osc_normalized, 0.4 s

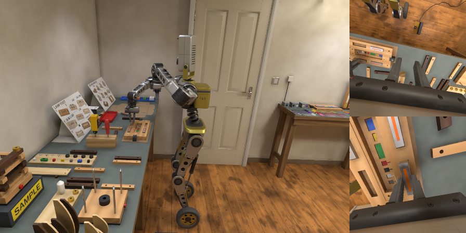R 476 -42 67, 0 6 -100, 100 -4 0, 19. L 268 270 341, 1 0 -100, 3 100 0, 29. Base. Camera 241 1611 742, -7 -93 -35, -100 5 5

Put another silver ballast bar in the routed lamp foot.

[-0.005, -0.020, -0.054, -0.040, 0.004, 0.000, 0.82, 0.000, 0.000, 0.000, 0.000, 0.000, 0.000, 0.46, 0.000, 0.000, 0.000]
